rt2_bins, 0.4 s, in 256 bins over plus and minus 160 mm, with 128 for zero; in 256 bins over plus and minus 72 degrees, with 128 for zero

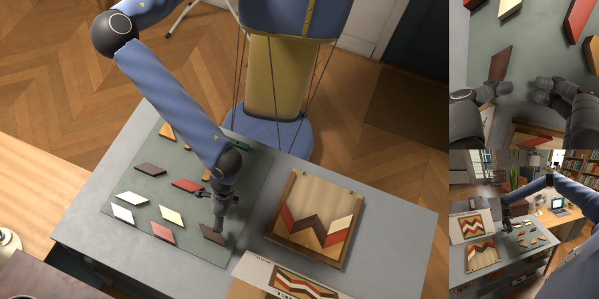R 814 -127 69, 1 0 -100, -100 2 -1, 36, tips 0 -30 159, 15 28 160, -15 28 160. Camera 1303 -52 1411, -48 -7 -88, -18 98 2

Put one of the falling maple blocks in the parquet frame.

0 139 43 127 128 127 113 195 128 128 128 128 128 128 128 128 128
